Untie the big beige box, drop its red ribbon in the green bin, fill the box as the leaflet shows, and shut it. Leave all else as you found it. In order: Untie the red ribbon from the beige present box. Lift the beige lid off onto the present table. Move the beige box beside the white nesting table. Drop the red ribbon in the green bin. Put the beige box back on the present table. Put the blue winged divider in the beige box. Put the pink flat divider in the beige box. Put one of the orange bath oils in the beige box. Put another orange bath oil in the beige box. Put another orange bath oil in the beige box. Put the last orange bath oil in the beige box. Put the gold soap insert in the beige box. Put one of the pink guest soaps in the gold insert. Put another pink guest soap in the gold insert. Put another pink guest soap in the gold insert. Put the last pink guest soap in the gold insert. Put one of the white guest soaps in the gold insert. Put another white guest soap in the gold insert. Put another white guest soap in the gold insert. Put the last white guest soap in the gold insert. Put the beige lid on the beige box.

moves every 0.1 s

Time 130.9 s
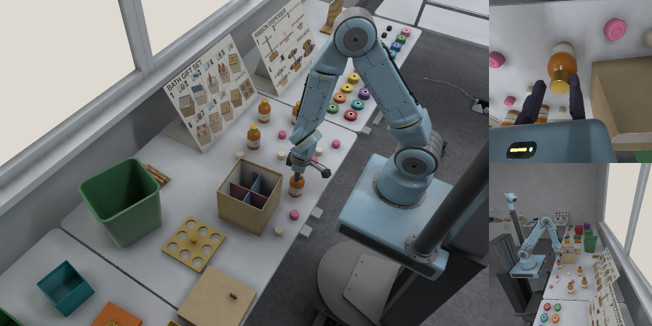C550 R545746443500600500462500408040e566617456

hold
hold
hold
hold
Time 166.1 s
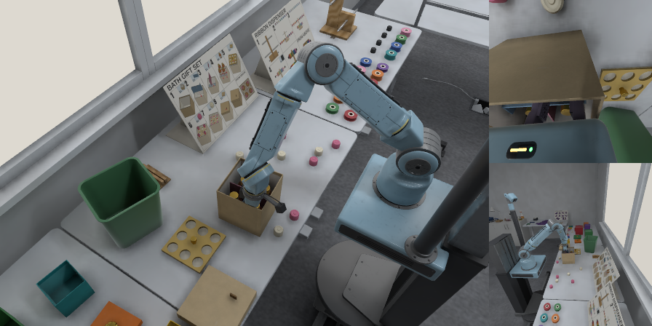C550 R508746411500600501462501408031e547634448

hold
hold
R500499500
R500492499
R499483498
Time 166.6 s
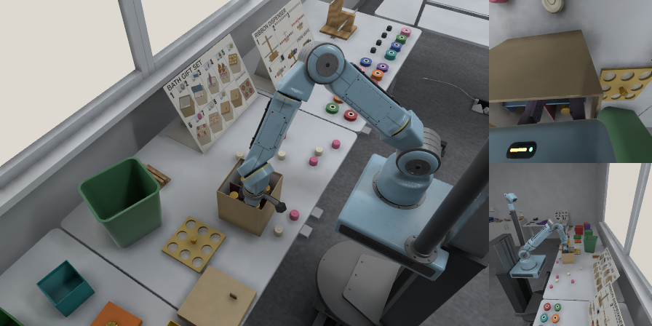C550 R508745411500600501462501408036e548633448

R499468498e514485506
R499455499
R494450498
R485454493500500500496
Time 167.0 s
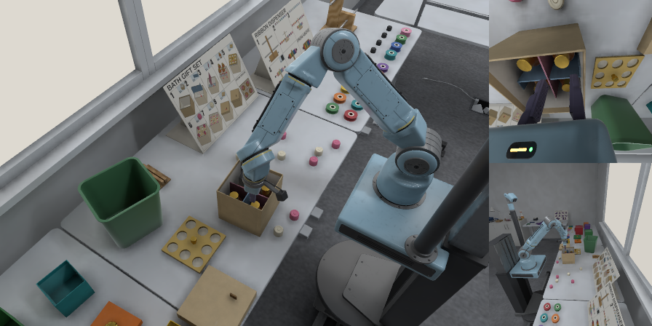C550 R507727411500600501462501408036e556624450

R470477487
R457503483
R452520481e463538486
R453525481499500500500
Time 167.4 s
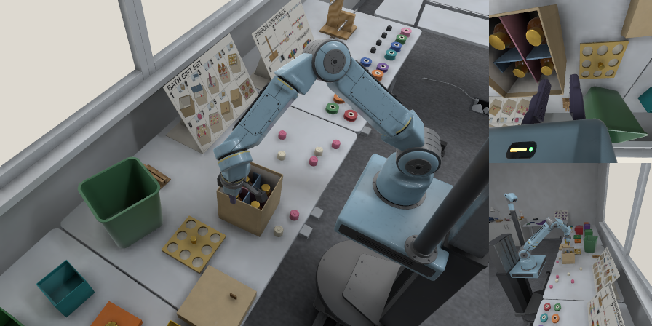C550 R490725404500600501462501408032e548632445

R454526482
R453528482
R454528481
R456530483
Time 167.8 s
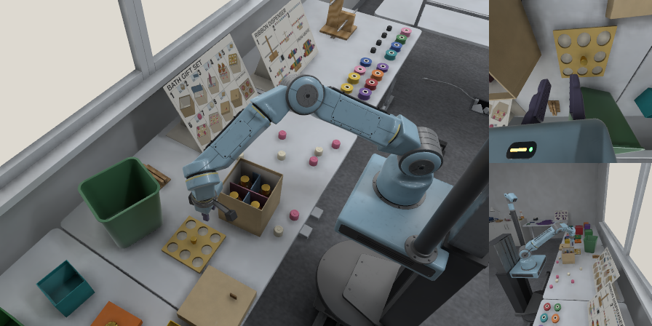C550 R470736396501600500462501408032e534652435

R464535486
R474540489
R486534494
R495524498
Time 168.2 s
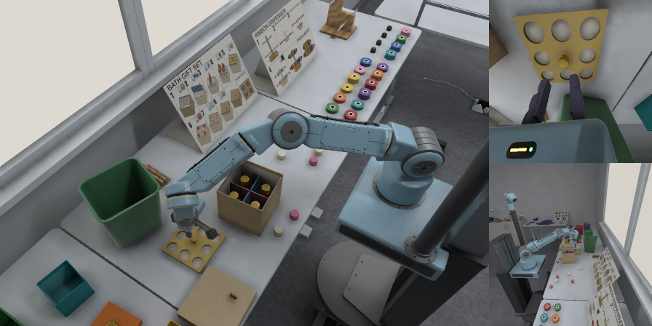C550 R459749392501600501462501408032e527670425

R499512501
R500505500
hold
R500501500
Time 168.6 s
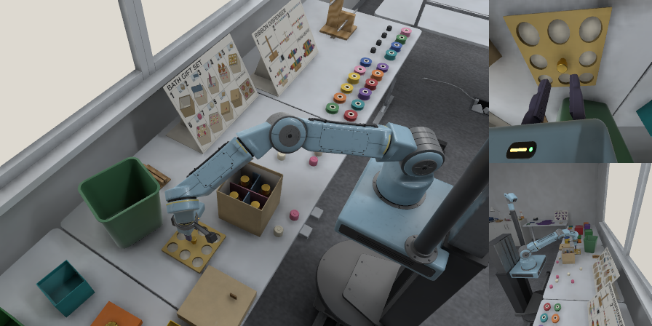C550 R459754391500600501462501408032e527672425

hold
hold
hold
R500505500499500500500
R500511500
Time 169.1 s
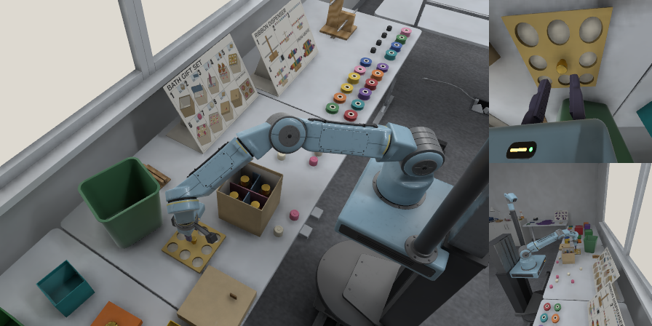C550 R459755392500600500462500408032e526673426

R501518501
R501522501
R501519502e497513503
R501513502e497510503
